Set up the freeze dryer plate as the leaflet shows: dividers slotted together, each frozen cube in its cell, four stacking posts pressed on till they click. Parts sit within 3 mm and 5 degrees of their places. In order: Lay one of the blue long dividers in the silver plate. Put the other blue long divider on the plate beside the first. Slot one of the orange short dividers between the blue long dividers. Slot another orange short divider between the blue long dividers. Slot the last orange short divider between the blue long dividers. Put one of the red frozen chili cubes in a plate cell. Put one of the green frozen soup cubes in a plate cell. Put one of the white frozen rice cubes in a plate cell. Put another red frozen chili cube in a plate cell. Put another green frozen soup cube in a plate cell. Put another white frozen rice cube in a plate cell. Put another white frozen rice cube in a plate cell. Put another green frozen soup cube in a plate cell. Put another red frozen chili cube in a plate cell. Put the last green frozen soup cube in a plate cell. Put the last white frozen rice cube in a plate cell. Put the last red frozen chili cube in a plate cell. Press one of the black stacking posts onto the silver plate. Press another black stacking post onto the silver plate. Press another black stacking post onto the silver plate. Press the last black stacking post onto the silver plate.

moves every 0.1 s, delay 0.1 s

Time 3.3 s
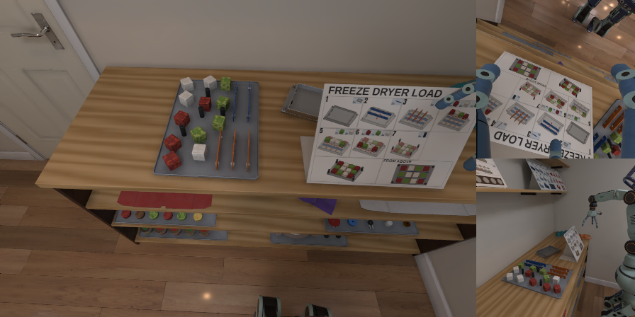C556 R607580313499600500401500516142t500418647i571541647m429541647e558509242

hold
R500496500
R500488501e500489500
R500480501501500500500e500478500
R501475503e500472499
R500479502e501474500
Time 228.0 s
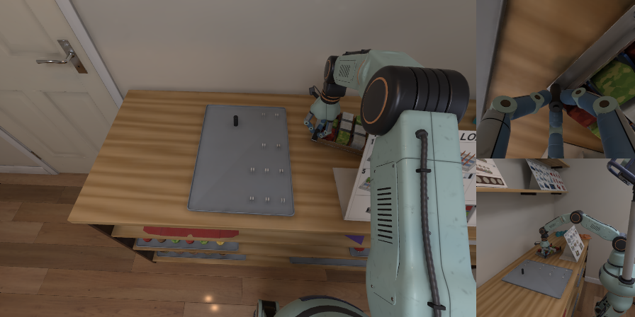C556 R573664388502600497599498484016t500485645i514508645m485509646e562562312

R499479499m498501499
R496473500500498500500t500497501i503502501m497501500
R490471502501496499500t500496502i503502502m497501501
R477482504503491497500t500495502i503502501m497501501
R465494507506487495500i502501501m498501501
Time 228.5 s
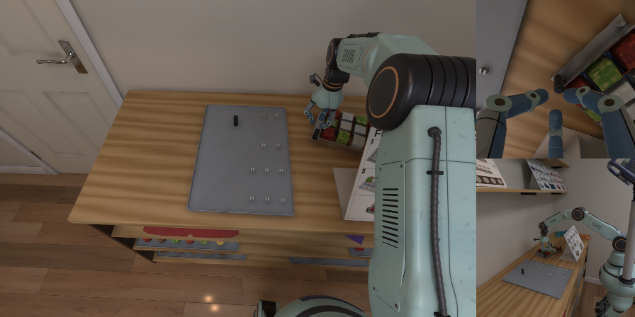C556 R569651389503600499599497488025t500480645i518510646m482510646e560555309

R460500509506485494500i502501501
R461501508506485493500
R461502508506484493500
R461501508506485493500t500499500
R460502508505485492500
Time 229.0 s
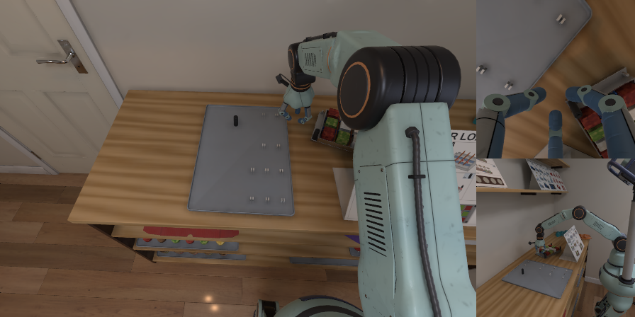C556 R548651393514598513597484516029t500478646i520512647m481511646e548551307

R461501508505485492500
R461502508505485492500
R461502508504485491500
R460502508504486490500
R461502508504486490500
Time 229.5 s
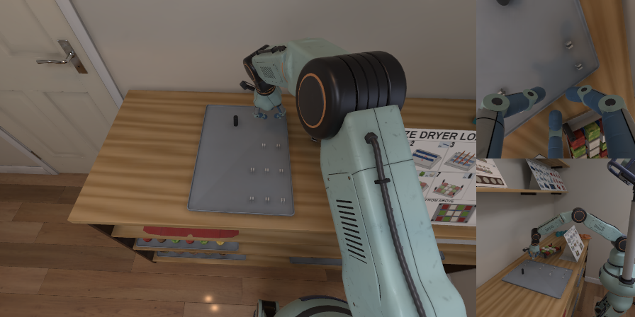C556 R527652398524593526585467541029t500477646i520512647m481511646e534553307

R461502508503486490500
R461502508503486490500
R461502508503486490500
R462503508503487489500
R467511507502489490500
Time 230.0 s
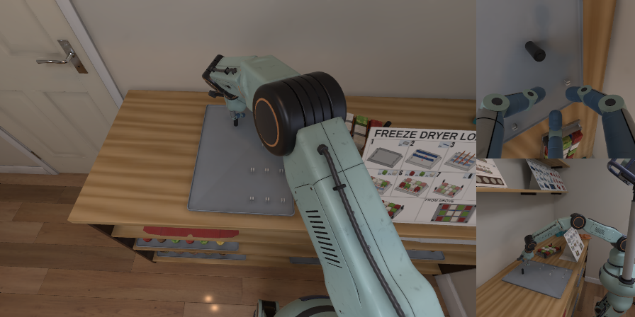C556 R506652403533586539563450559029t500477646i520512647m481511646e520561307

R474519506502492492500
R486521504501495496500
R495519501501498499500
R500511500
hold
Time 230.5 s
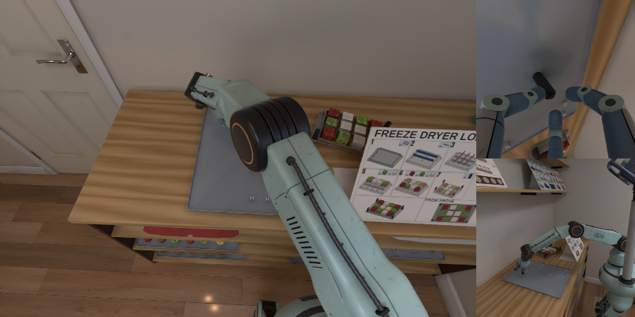C556 R496661405537582544552442563029t500477646i520512647m481511646e511573308

hold
hold
R501506500
R501513500499500500500
R501514500
R501512500
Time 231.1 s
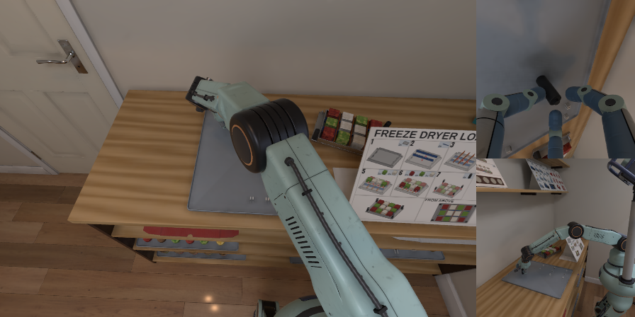C556 R497664405537582544552443564029t500477646i520512647m481511646e511576309

R500507500
hold
hold
R500500500
Rt500505500i494496499m504498500
Rt500511500i490494499m510495500
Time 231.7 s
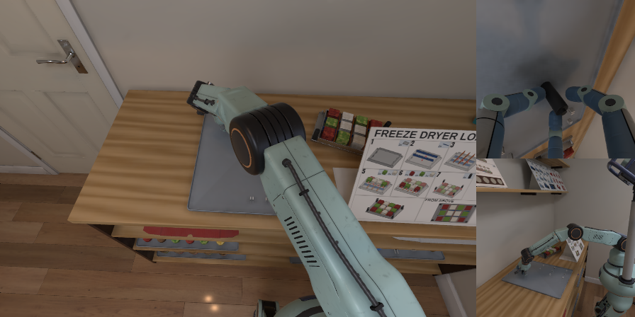C556 R497668405537582543552443564029t500477646i520512647m481511646e511578309

Rt500511500
Rt500507497i490494495m510494495
Rt500517489i476486482m523486482
Rt500527480i465480467m534479467
Rt500529479i464481466m535481467
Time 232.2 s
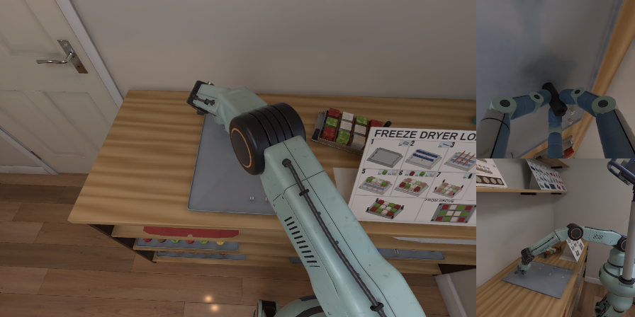C556 R497668405537582543552443564013t500485645i513506645m487506645e511578309

Rt500527481i464482468m535482469
R500498500
R500488500
R501475500
R504464500
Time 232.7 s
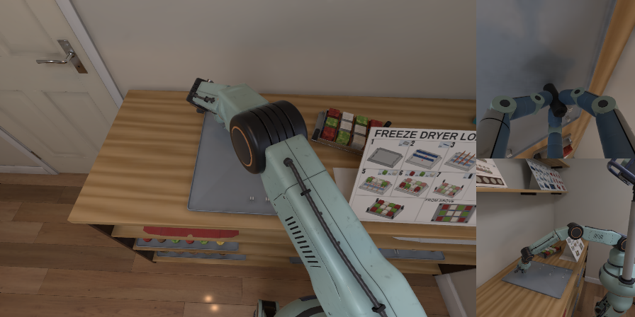C556 R497664405537582544552443564011t500487644i512506645m487506645e511576309

R510459501499499500500
R527469504497496500500
R544487507496493501500
R553496509495492502500
R554498509495491502500
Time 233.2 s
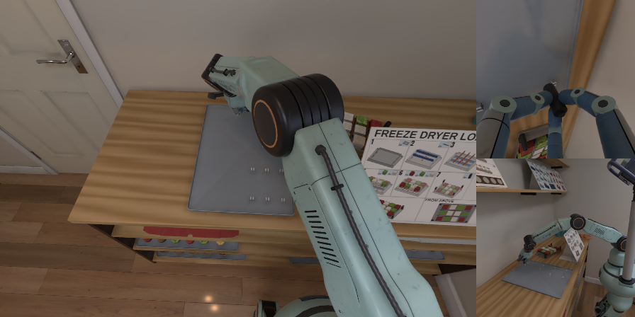C556 R511650407533584543547446570011t500487644i512506645m487506645e519562307

R554499509496491501500
R553500509496492501500
R553500509496492502500
R553500509497491502500
R554499508497491501500
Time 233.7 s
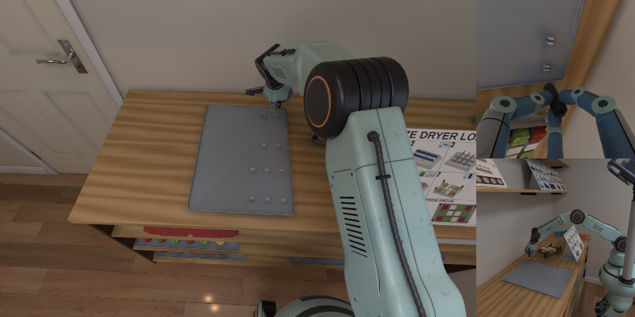C556 R540650412523589540536454581011t500487644i512506645m487506645e538556309

R554499508497491501500i464483468m535483469
R553500509497491502500
R553500509497491502500
R554500509497491501500
R552502509498491501500
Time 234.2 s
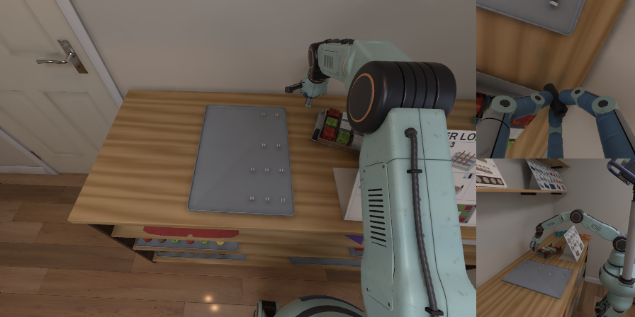C556 R569650417513591538523460588011t500487644i512506645m487507645e555559312

R543511507499492501500
R532521505499494501500
R517525503
R505521501
R500512500
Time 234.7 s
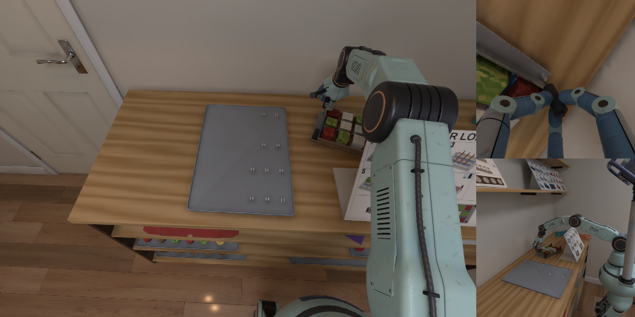C556 R586658420507593537515462591011t500487644i512506645m487507645e567571315

Rt500525483i463484468m536483469
hold
hold
R499502499501500500500
R499504499503500500500
R499504499503500500500
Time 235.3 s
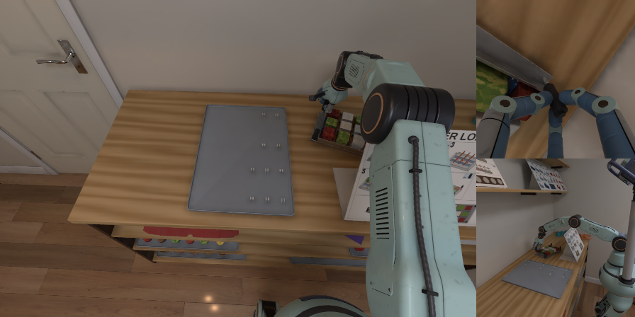C556 R586661419507592538515461591011t500487644i512506645m487507645e567571316

R499504499502500500500
R500505500
R500506501
R500507500
R500507500
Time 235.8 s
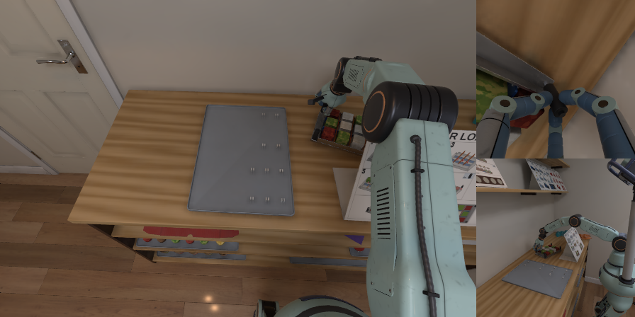C556 R586663419507591541515459590011t500487644i512506645m487507645e567571315

R500509500i462483467m536483468
R500510500
R500509500
R500511500t500524484i463484467
R500511500500500500500
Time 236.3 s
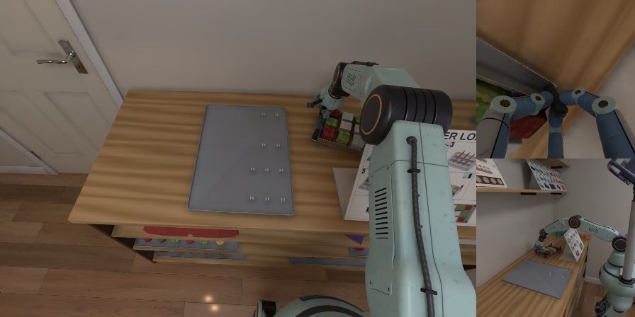C556 R586667420508591541515458590011t500488644i512507645m487508645e568573316

hold
R499505500t500524483i465479469m535479469
R499500500
R500498501
R500496500
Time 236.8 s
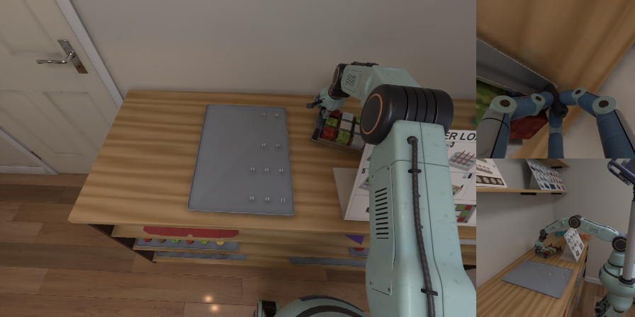C556 R586667419508591542515458589011t500488643i512507644m487507645e567572316

hold
R499496500
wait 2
Rt500514492i480490487m520490487
R500495499t500501500i499500500m501500500
R500493499t500498500i502501500m498501500
R499490499t500497500i503502500m497502500
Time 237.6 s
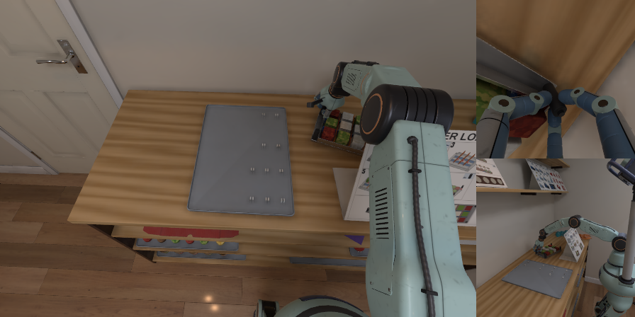C556 R586666419507591541515458590013t500485644i513506645m486506645e567572316

R499484499
R499480499
R497473499t500499500i503502500m499502500
R493468497t500497501i503503501m498503501
R484462496t500496502i503503501m497503501
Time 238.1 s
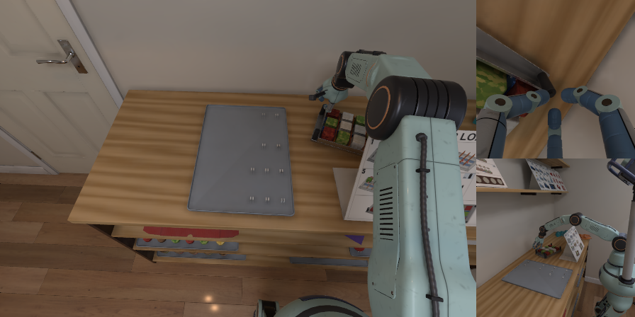C556 R586656419507591542515458589020t500483644i516508645m483508645e567566314

R477460495t500496502i502503501
R473462495
R472469494t500498501
R477477495
R484484496t500499500
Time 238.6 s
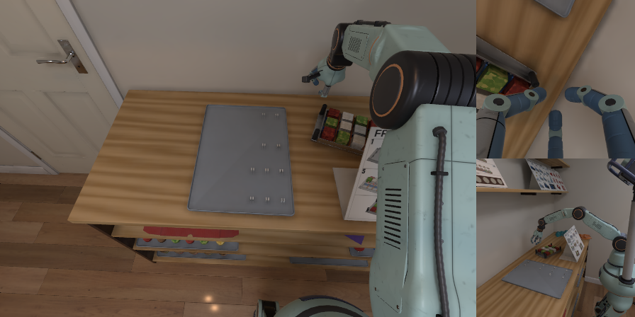C556 R574636417508591542515458589028t500478646i519511646m481511646e560552308

R492491499
hold
Ri501500500
hold
hold
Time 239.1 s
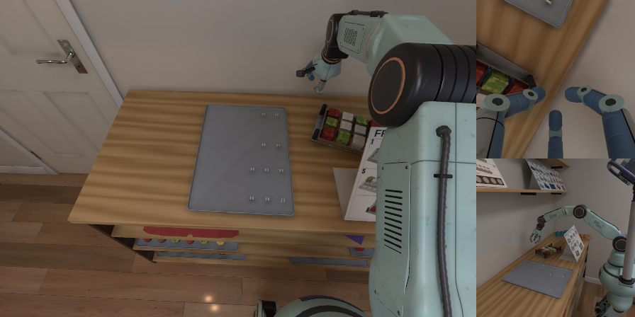C556 R569631416508591541515458590029t500477646i519511646m481511646e558550306

hold
hold
hold
hold
hold
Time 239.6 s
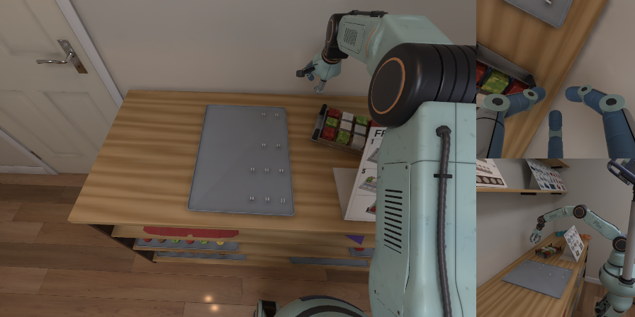C556 R569631416508591541515458590030t500477646i520511646m481511646e558550307

hold
hold
hold
hold
hold
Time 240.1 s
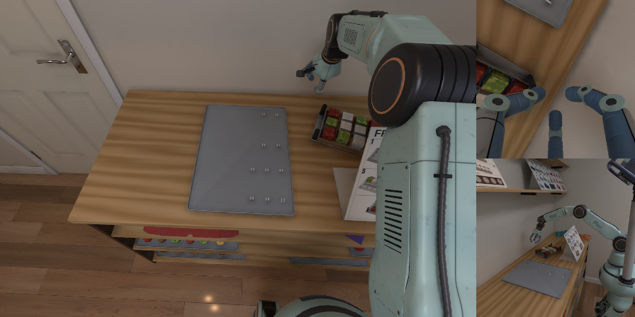C556 R569631416508591541515458590030t500477646i520511646m481511646e558550307

done
